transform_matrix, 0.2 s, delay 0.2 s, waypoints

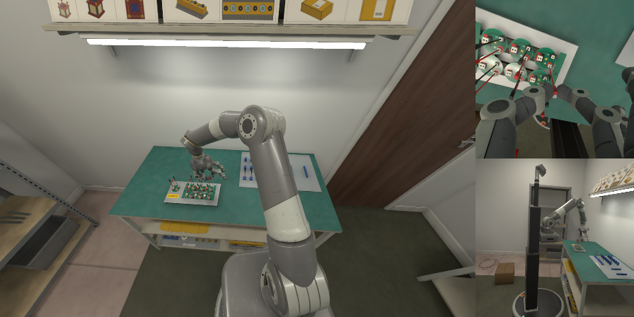R 596 250 167, 1 -11 -99, 10 -99 11, 1, tips 0 -13 176, 30 96 176, 0 12 178, -30 96 175. Base. Head -7 46. Camera 20 147 896, 69 -9 -72, -12 -99 0
matrix: 0.995 0.103 0.010 0.596 0.104 -0.989 -0.108 0.250 -0.001 0.108 -0.994 0.167; gripper: 0.001; thumb: 0.000 -0.013 0.176; index: 0.030 0.096 0.176; middle: 0.000 0.012 0.178; ring: -0.030 0.096 0.175
base: 0.000 0.000 0.000
head: -0.123 0.799

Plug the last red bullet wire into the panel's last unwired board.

matrix: 0.995 0.095 0.009 0.596 0.095 -0.990 -0.108 0.249 -0.002 0.108 -0.994 0.157; gripper: 0.000; thumb: 0.000 -0.007 0.174; index: 0.030 0.097 0.175; middle: 0.000 0.003 0.175; ring: -0.030 0.097 0.175
base: 0.000 0.000 0.001
head: -0.125 0.788
